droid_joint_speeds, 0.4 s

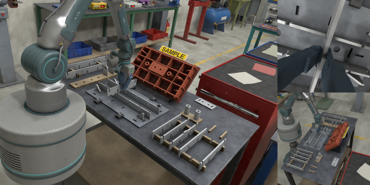R joints 12 32 123 0 25 3, 468 -91 66, 0 0 -100, 25 97 0, 6. Torso joints 255. Base. Camera -545 -656 692, 80 36 -49, 47 -88 12

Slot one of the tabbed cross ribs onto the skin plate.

[0.00, 0.05, 0.01, 0.00, -0.05, 0.00, 1.00, 0.000, 0.000, 0.000, 0.000]
